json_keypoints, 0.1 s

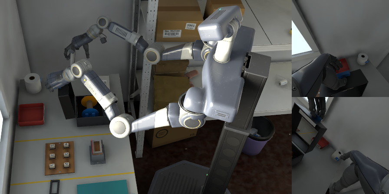R 764 -137 201, 16 13 -98, 75 62 21, 96, tips 15 -10 124, 23 99 126, 6 104 125, -10 40 66, -21 39 59. L 740 121 256, 23 -43 -87, -86 -51 3, 34, tips 16 -23 125, 21 -72 125, 4 -72 125, -12 -73 122, -27 -75 109. Base. Camera 12 1250 1549, 17 -67 -72, -95 -32 7
{"right": {"points": [744.8, -152.1, 318.9, 720.5, -172.8, 189.5, 808.0, -100.5, 213.5], "thumb": [15.1, -9.7, 123.8], "index": [23.3, 98.9, 126.4], "middle": [6.2, 103.6, 125.3], "ring": [-9.9, 39.8, 66.4], "little": [-21.0, 38.9, 59.4]}, "left": {"points": [712.5, 173.1, 360.6, 716.9, 107.2, 256.7, 763.5, 135.2, 255.2], "thumb": [15.7, -22.8, 124.7], "index": [20.9, -72.2, 125.4], "middle": [4.1, -72.1, 125.5], "ring": [-12.4, -73.0, 121.7], "little": [-27.2, -75.0, 109.1]}, "base": [0.0, 0.0, 0.000]}

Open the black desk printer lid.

{"right": {"points": [744.4, -152.2, 319.1, 720.0, -172.8, 189.7, 807.5, -100.6, 213.7], "thumb": [15.2, -9.8, 123.4], "index": [23.6, 103.5, 124.7], "middle": [7.0, 103.6, 125.3], "ring": [-10.0, 39.9, 66.6], "little": [-20.6, 38.9, 59.2]}, "left": {"points": [729.3, 183.8, 354.3, 730.5, 114.7, 252.3, 777.3, 144.4, 247.9], "thumb": [14.7, -21.1, 124.5], "index": [20.9, -72.3, 125.4], "middle": [4.1, -72.8, 125.6], "ring": [-12.4, -73.2, 121.7], "little": [-27.2, -75.5, 109.1]}}
